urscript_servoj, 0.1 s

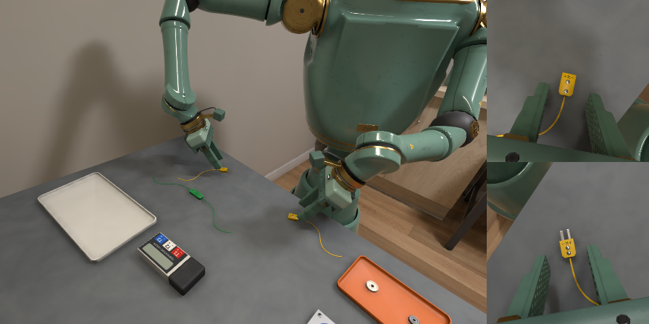R joints 12 99 -59 107 143 -48 -104, 236 -433 38, -3 50 -87, 100 7 1, 38. L joints 47 -13 -59 64 75 -88 -17, 407 -196 39, -9 -49 -87, -98 18 1, 38. Torso joints 366. Camera 861 -330 459, -83 -4 -56, -8 99 6
servoj([0.2032, 1.7248, -1.0225, 1.8638, 2.4897, -0.8382, -1.8166]) # right
rq_move(166) # right
servoj([0.8210, -0.2311, -1.0259, 1.1096, 1.3115, -1.5445, -0.3028]) # left
rq_move(167) # left
set_torso([0.366])

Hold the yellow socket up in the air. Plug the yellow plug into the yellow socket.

servoj([0.1899, 1.6874, -1.0226, 1.8643, 2.4347, -0.8005, -1.7881]) # right
servoj([0.8144, -0.2606, -1.0330, 1.0399, 1.2792, -1.4872, -0.3516]) # left
